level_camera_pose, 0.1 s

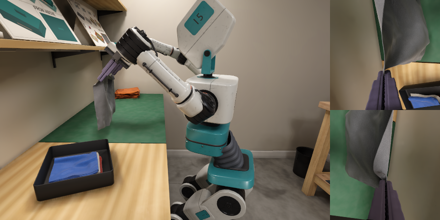R -307 128 1122, -66 75 -11, -75 -66 -1, 2. L -304 129 877, -66 75 -1, 75 66 2, 2. Base. Camera 443, 1 31 95, 100 -2 0
R423532530434575489425434499002 L424532469434575499575566502002 B500500500

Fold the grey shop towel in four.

R423532530434575489425434499000 L424532469434575499575566502000
